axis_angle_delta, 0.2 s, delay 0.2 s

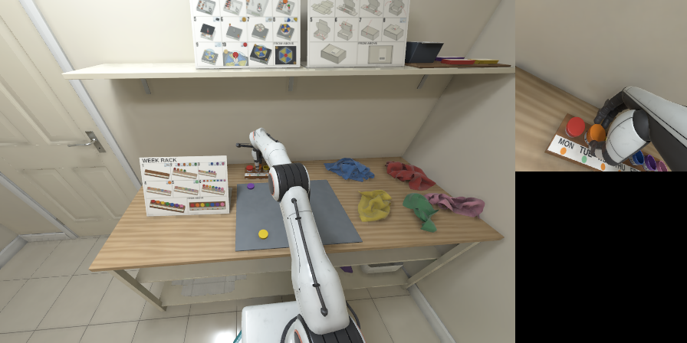R 913 69 77, 0 0 -100, 98 -19 0, 37, tips 22 35 177, 34 93 178, 9 94 178, -14 60 79, -31 59 72. Base. Camera 28 149 736, 77 -7 -63, -9 -100 0

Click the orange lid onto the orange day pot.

position: 0.0 0.1 -0.7; gripper: 2.1; thumb: 0.1 0.8 -0.1; index: 0.0 -0.3 -0.1; middle: 0.0 -0.4 -0.1; ring: 0.0 0.0 0.0; little: 0.1 0.0 0.0
